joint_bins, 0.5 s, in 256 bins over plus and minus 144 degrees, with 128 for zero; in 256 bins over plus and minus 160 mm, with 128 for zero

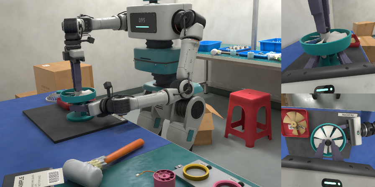R joints 91 -1 -88 56 -91 92 -113, 540 25 150, 0 0 -100, 17 99 0, 25. L joints 22 11 -11 72 -87 70 -85, 542 16 63, 24 -96 -16, -97 -24 0, 59. Torso joints 367. Base. Camera 1099 1180 463, -59 -76 -27, -78 62 -5

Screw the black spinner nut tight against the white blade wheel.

128 128 128 127 128 128 180 1 128 128 128 128 128 128 128 98 128 128 128 128
